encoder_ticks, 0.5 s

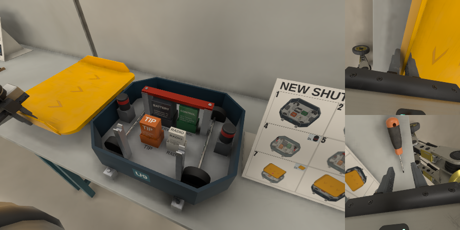R joints 83 97 -90 129 -78 85 125, 255 -338 129, -16 22 -96, -98 6 17, 38. L joints 108 104 -117 83 -88 68 66, 305 627 79, 22 -1 -98, 97 -5 22, 12. Torso joints 458. Base. Head 20 45. Camera 117 29 483, 66 24 -71, 34 -94 0
2988,3149,1022,3512,1158,3010,3473,38,3274,3236,717,2998,1044,2824,2798,12,458,0,0,2048,2276,2559

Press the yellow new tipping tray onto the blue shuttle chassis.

2987,3152,1021,3512,1158,3009,3470,38,3282,3258,759,2999,1059,2843,2748,0,458,0,0,2048,2275,2559
